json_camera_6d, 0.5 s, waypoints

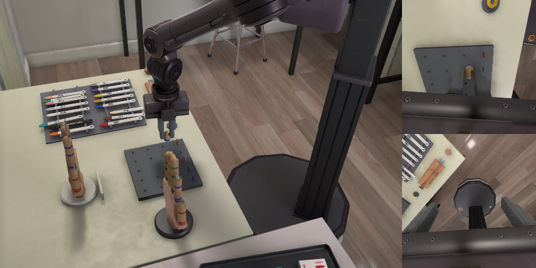R -48 -508 1315, -3 75 66, 37 -60 71, 110. L -92 -2 1178, -3 75 66, 98 -11 17, 16. Base. Camera 1626, 3 -75 -66
{"right": {"position": [-0.048, -0.508, 1.315], "rotation": [-0.928, -0.265, 0.263, 0.372, -0.603, 0.705], "gripper": 0.110}, "left": {"position": [-0.092, -0.002, 1.178], "rotation": [-0.199, -0.649, 0.734, 0.980, -0.110, 0.168], "gripper": 0.016}, "base": [0.000, 0.000, 0.000]}

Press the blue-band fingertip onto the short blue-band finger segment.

{"right": {"position": [-0.048, -0.508, 1.315], "rotation": [-0.928, -0.266, 0.263, 0.372, -0.603, 0.706], "gripper": 0.110}, "left": {"position": [-0.067, -0.016, 0.985], "rotation": [-0.272, -0.642, 0.717, 0.962, -0.158, 0.224], "gripper": 0.000}, "base": [0.000, 0.000, 0.000]}
